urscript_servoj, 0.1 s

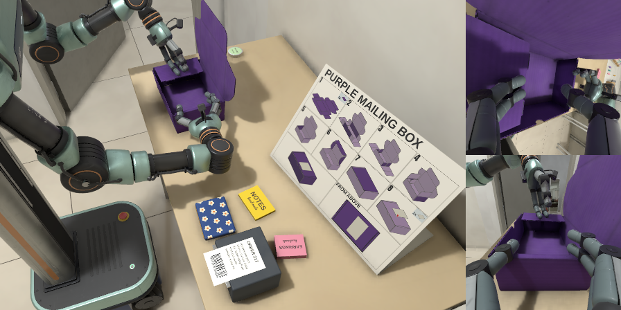R joints 15 0 64 85 -89 -18, 483 -2 889, 0 100 -9, 99 1 12, 73, tips 0 -46 145, 12 44 147, -12 44 147. L joints 1 12 113 47 -87 116, 484 147 914, 34 -58 -74, 13 -75 65, 53, tips 0 35 146, 12 -34 146, -12 -35 147. Torso joints 752. Base. Camera 325 -825 1623, 21 62 -76, 95 -32 -1
servoj([0.2585, -0.0048, 1.1220, 1.4801, -1.5568, -0.3083]) # right
rq_move(108) # right
set_thumb([0.000, -0.046, 0.145]) # right
set_index([0.012, 0.044, 0.147]) # right
set_middle([-0.012, 0.044, 0.147]) # right
servoj([0.0197, 0.2076, 1.9705, 0.8129, -1.5134, 2.0219]) # left
rq_move(149) # left
set_thumb([0.000, 0.035, 0.146]) # left
set_index([0.012, -0.034, 0.146]) # left
set_middle([-0.012, -0.035, 0.147]) # left
set_torso([0.752])
set_base([0.000, 0.000, 0.0000])

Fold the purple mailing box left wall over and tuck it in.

servoj([0.2528, -0.0074, 1.0959, 1.4796, -1.5400, -0.3596]) # right
rq_move(104) # right
set_thumb([0.000, -0.047, 0.146]) # right
set_middle([-0.012, 0.045, 0.146]) # right
servoj([0.0145, 0.3969, 1.9509, 1.1333, -1.3874, 2.0823]) # left
rq_move(135) # left
set_thumb([0.000, 0.039, 0.146]) # left
set_index([0.012, -0.038, 0.146]) # left
set_middle([-0.012, -0.041, 0.147]) # left
set_torso([0.751])
set_base([0.000, 0.000, 0.0003])
